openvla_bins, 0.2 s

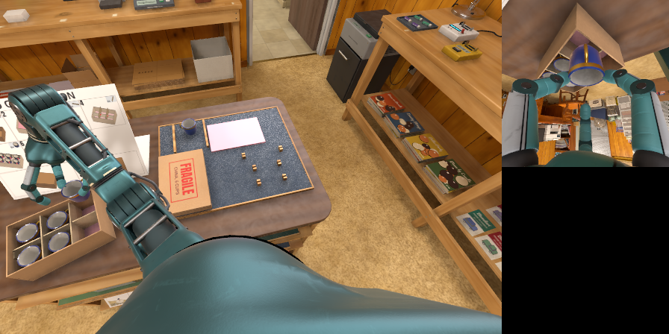R -474 59 559, -13 88 45, 69 41 -60, 60, tips 0 -34 152, 32 19 155, -38 22 152. Base. Camera 658, 0 -55 -83

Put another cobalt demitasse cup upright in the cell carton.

120 138 125 124 118 121 78 128 128 128 128 128 128 128 128 128 128 128 128
